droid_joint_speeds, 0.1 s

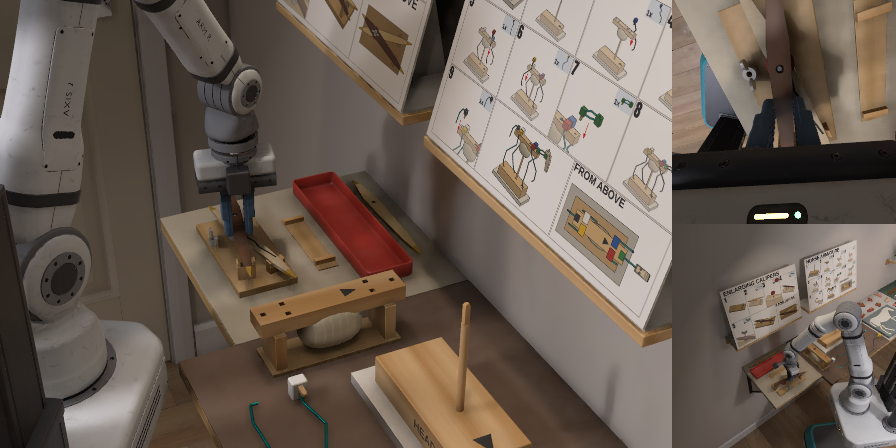R joints 30 15 133 0 32 -48, 376 -183 918, -1 0 -100, 32 -95 0, 18. Torso joints 488. Base. Camera -977 -483 1802, 84 10 -54, 11 -99 -1

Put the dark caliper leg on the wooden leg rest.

[0.13, 0.11, -0.24, 0.00, 0.13, -0.30, 1.00, 0.000, 0.000, 0.000, 0.00]
